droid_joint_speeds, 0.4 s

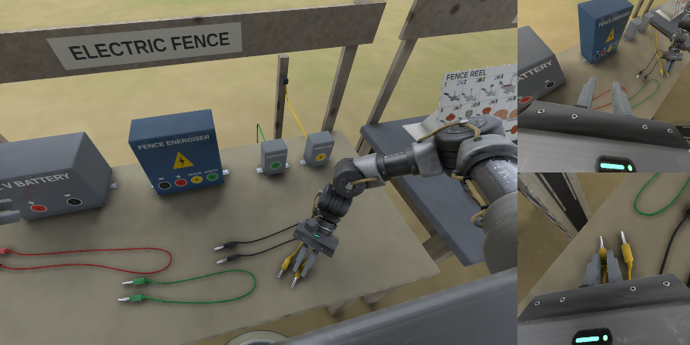R joints 70 42 -116 102 -42 28 -167, 306 -181 15, -53 57 -63, 73 68 0, 12. L joints 13 95 -21 124 -27 16 -102, 459 373 297, 50 -65 -58, -79 -61 0, 30. Torso joints 838. Base. Camera 125 -19 679, 62 -16 -77, -25 -97 0

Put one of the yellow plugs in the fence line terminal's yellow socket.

[0.07, 0.31, 0.16, 0.30, 0.07, -0.10, 0.34, 1.00, 0.00, 0.00, 0.00, 0.01, 0.00, 0.00, 0.00, 0.73, 0.000, 0.000, 0.000, 0.000]
